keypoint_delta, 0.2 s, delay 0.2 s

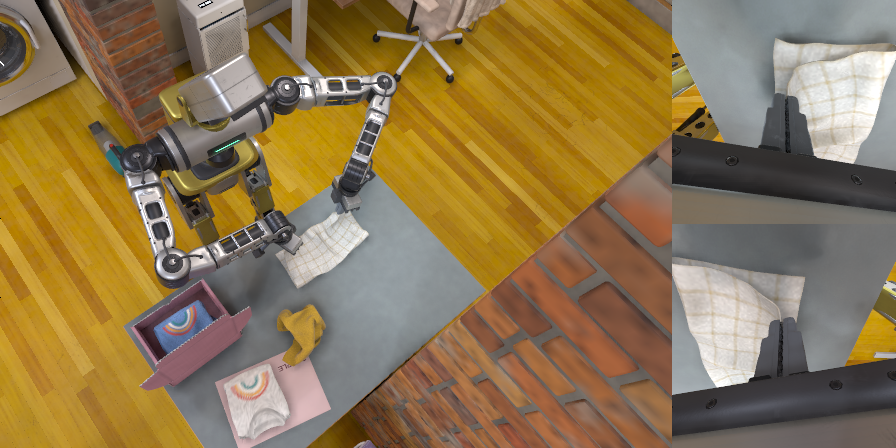R -26 1488 607, 13 99 10, -82 5 57, 2. L 137 1488 741, -12 99 -10, 39 -4 -92, 1. Base. Camera 1546, 8 90 42, 100 -8 0

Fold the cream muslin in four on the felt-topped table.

R500464453515495516526495515 L554463485479495491479495481 B500500500
